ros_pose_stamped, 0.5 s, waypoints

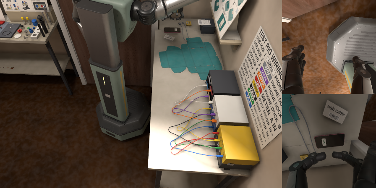R 545 -264 941, 8 10 -99, -38 92 6, 13, tips 0 -16 129, 23 103 129, 0 15 131, -23 102 129. L 98 254 470, 0 0 -100, 0 -100 0, 126, tips 0 76 145, 23 -74 147, 0 -74 147, -23 -74 147. Base. Camera -935 -704 1891, 55 29 -79, 44 -90 -2
right_pose: {position: {x: 0.5453, y: -0.2643, z: 0.9408}, orientation: {x: -0.192, y: 0.979, z: 0.041, w: 0.051}}
right_gripper: {position: 0.0131}
right_thumb: {thumb_x: 0.0000, thumb_y: -0.0161, thumb_z: 0.1286}
right_index: {index_x: 0.0230, index_y: 0.1029, index_z: 0.1289}
right_middle: {middle_x: 0.0000, middle_y: 0.0147, middle_z: 0.1306}
right_ring: {ring_x: -0.0230, ring_y: 0.1022, ring_z: 0.1291}
left_pose: {position: {x: 0.0975, y: 0.2545, z: 0.4702}, orientation: {x: -1.000, y: -0.001, z: 0.002, w: 0.002}}
left_gripper: {position: 0.1261}
left_thumb: {thumb_x: 0.0000, thumb_y: 0.0757, thumb_z: 0.1449}
left_index: {index_x: 0.0230, index_y: -0.0740, index_z: 0.1465}
left_middle: {middle_x: 0.0000, middle_y: -0.0740, middle_z: 0.1465}
left_ring: {ring_x: -0.0230, ring_y: -0.0740, ring_z: 0.1465}
base: {forward: 0.0000, left: 0.0000, turn_left: 0.000}

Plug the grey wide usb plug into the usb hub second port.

right_pose: {position: {x: 0.6647, y: -0.2893, z: 0.8965}, orientation: {x: -0.192, y: 0.979, z: 0.042, w: 0.052}}
right_gripper: {position: 0.0143}
right_thumb: {thumb_x: 0.0000, thumb_y: -0.0171, thumb_z: 0.1286}
right_index: {index_x: 0.0230, index_y: 0.1029, index_z: 0.1292}
right_middle: {middle_x: 0.0000, middle_y: 0.0151, middle_z: 0.1306}
right_ring: {ring_x: -0.0230, ring_y: 0.1023, ring_z: 0.1290}
left_pose: {position: {x: 0.0973, y: 0.2545, z: 0.4703}, orientation: {x: -1.000, y: -0.001, z: 0.001, w: 0.002}}
base: {forward: -0.0001, left: 0.0000, turn_left: 0.000}
